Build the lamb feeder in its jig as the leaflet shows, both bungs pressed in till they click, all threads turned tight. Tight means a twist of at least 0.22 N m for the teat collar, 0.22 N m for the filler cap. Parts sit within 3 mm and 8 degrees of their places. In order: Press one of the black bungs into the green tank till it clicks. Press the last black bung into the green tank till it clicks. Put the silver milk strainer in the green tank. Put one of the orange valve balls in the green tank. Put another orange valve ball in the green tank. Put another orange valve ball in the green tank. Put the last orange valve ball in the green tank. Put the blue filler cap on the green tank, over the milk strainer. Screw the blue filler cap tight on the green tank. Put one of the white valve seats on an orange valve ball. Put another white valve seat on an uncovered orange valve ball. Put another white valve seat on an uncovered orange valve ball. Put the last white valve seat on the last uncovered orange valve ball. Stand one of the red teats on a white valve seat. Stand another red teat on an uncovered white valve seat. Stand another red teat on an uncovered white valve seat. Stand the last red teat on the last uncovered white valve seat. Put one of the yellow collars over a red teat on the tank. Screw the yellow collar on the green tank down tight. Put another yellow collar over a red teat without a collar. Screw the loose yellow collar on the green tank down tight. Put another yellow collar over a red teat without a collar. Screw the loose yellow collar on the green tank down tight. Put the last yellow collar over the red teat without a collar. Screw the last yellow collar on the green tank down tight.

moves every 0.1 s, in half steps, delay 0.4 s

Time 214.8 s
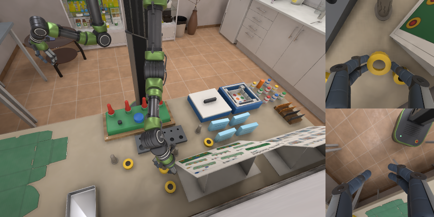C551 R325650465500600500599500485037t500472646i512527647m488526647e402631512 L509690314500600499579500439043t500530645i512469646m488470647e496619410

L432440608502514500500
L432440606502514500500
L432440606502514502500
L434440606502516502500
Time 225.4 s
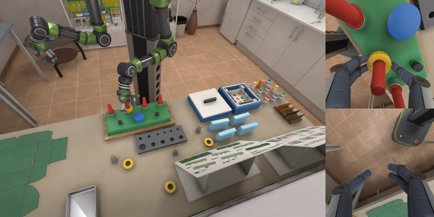C551 R324650465500600500599500485037t500472646i512527647m488526647e402631512 L456678395500600501462501407044t500531645i512469647m488470646e515626480

hold
L502498500500502500500t500487497i500512497m500510498
L502498502500504500500t500495499i500505499m500504499
Lt500501500i500499500m500499500
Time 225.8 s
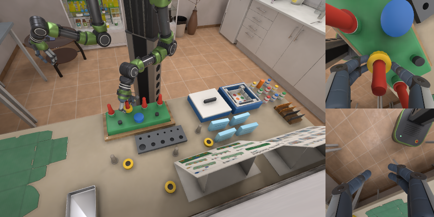C551 R324650465500600500599500485037t500472646i512527647m488526647e402631512 L456678395500600500458500409044t500531645i512469647m488470646e515625481

L500498502500498500500t500502500i500498500m500498500
L502498502500464500500t500503500i500497500m500497500
L502498502500424500500
L502500502500390500500i500498500
L502500500498374500500
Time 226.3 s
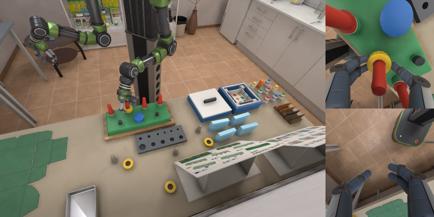C551 R324650465500600500599500485037t500472646i512527647m488526647e402631512 L456677395500600500457500410047t500532645i512468647m488469646e514625481

L502498498498366500500
L502498500498364498500
L500498500500362498500
L500498502500366498500t500498501i500503500m500502500
